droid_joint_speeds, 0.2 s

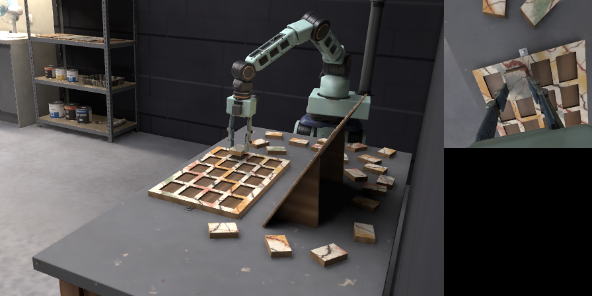R joints 14 56 -27 70 25 59 -35, 572 -298 65, -1 -1 -100, 14 99 -1, 50. Torso joints 367. Base. Camera 2089 94 599, -90 -27 -33, -30 95 4

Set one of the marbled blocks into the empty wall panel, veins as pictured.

[0.00, 0.02, 0.00, -0.01, 0.00, -0.01, 0.01, 0.67, 0.000, 0.000, 0.000, 0.00]
